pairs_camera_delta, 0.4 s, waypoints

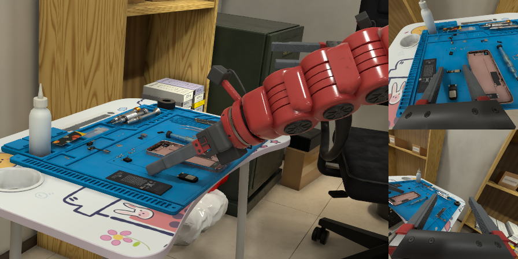R 170 -149 1074, -100 -4 2, 4 -50 86, 80. L -48 52 851, -77 39 51, 45 -24 86, 48. Camera 337, 10 -94 -31

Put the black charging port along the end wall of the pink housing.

R: position x=+0 y=+0 z=+0 | L: position x=+0 y=+2 z=+1 rotation rx=-0.1 ry=+0.1 rz=-0.2 grip=-16
